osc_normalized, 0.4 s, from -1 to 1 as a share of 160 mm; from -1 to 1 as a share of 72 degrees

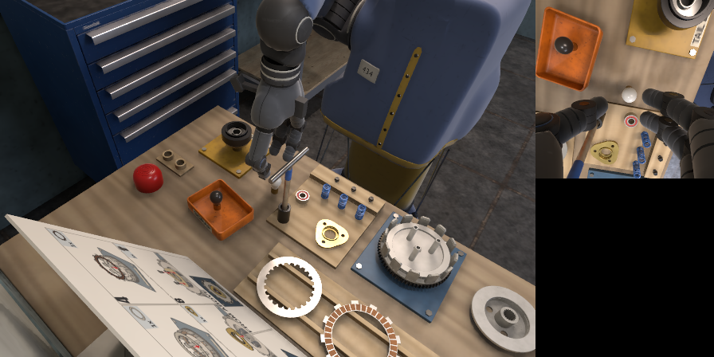R 635 20 101, 0 0 -100, -98 -18 0, 40, tips 0 -32 177, 15 30 178, -15 30 178. Base. Camera 1027 331 598, -52 -43 -74, -67 74 4

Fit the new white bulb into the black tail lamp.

[-0.030, 0.013, -0.097, 0.002, -0.003, -0.038, 0.48, 0.000, 0.000, 0.000, 0.000, 0.000, 0.000, 0.000, 0.000, 0.000, 0.000, 0.000, 0.000]
